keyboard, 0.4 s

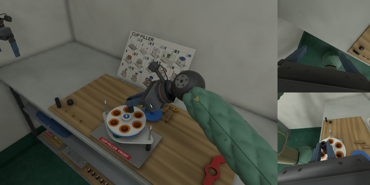R -9 402 458, -76 57 32, 39 -1 92, 18. L -623 408 799, 0 100 0, 94 0 -33, 110. Base. Camera 647, 3 62 78, 100 -4 0

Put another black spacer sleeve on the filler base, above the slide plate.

R> d69 f17 s35 i3 e2 j7 x6 L> d1 s1
